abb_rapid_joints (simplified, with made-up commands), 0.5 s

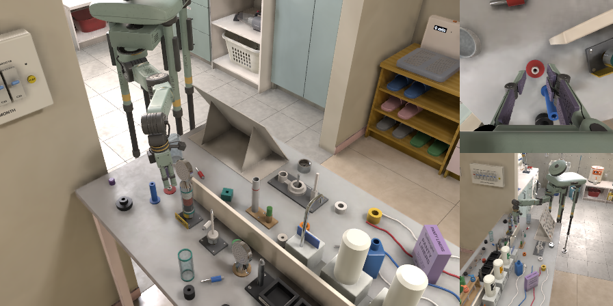R joints -45 103 90 32 88 102 -107, 826 349 945, -4 7 -100, 86 51 0, 39. Torso joints 619. Base. Camera 1832 789 1944, -76 -16 -64, -20 98 -1
MoveAbsJ [-45.1,102.9,89.8,32.3,87.9,102.4,-107.4], v10, fine, tool0;
g_MoveTo 38.5;
Set_torso [618.9];
Set_base [0.0,0.0,0.0];

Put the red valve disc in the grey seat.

MoveAbsJ [-47.5,101.3,89.8,37.3,87.9,100.7,-110.0], v40, fine, tool0;
